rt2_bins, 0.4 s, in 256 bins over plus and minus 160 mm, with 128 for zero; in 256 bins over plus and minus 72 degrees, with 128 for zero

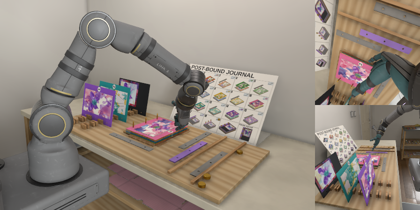R 480 -106 949, 46 84 -29, -7 -29 -95, 61, tips 12 -11 103, 13 89 104, 5 37 63. Base. Camera -279 -631 1254, 75 60 -28, 64 -77 5

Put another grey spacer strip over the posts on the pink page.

0 138 121 121 96 139 136 148 128 142 120 129 111 118 128 128 128 128 128 128
